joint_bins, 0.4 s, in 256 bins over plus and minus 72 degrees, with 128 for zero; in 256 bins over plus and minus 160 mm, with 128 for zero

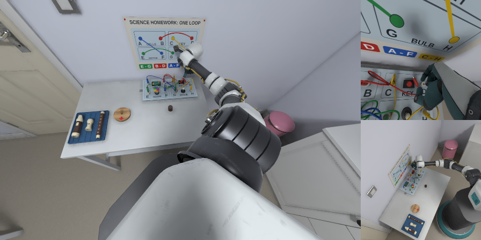R joints 16 57 77 39 -76 63, 436 -635 74, 3 29 -96, 35 -90 -26, 8, tips 18 30 106, 18 63 107, 7 43 75, -10 40 66, -21 39 60. Torso joints 278. Base. Head -52 57. Camera 76 -62 639, 26 -43 -87, -78 -62 7

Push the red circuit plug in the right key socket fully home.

131 124 120 127 132 125 22 128 128 128 128 128 128 128 128 128 128 128 128 128 128 128 128 128 128 128 128 128
